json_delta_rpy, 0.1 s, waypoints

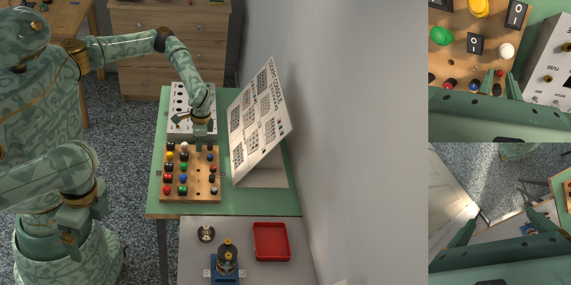R 425 -308 259, 0 0 -100, 0 100 0, 110. L 498 269 21, -1 1 -100, -28 96 1, 27. Base. Camera 763 -707 969, -16 72 -68, 96 26 5

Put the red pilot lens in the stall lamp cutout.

{"right": {"position": {"x": 0.3, "y": -0.4, "z": 0.1}}, "left": {"position": {"x": -0.6, "y": -0.1, "z": -4.3}, "rotation": {"roll": -0.1, "pitch": -0.5, "yaw": 0.0}}, "base": {"forward": 0.0, "left": -0.4, "turn_left": 0.0}}
